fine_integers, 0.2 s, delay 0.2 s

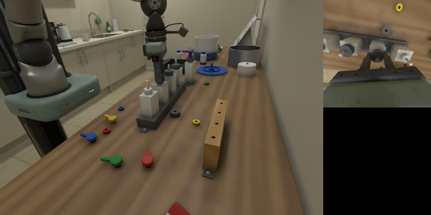R 497 104 134, 1 0 -100, 21 -98 0, 35. Base. Camera 730 -422 330, -35 80 -49, 93 37 -7
49732,10411,13400,-31228,-3328,-90,3485,0,0,0

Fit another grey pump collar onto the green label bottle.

49735,10352,13187,-29345,11146,-93,3012,1,11,0
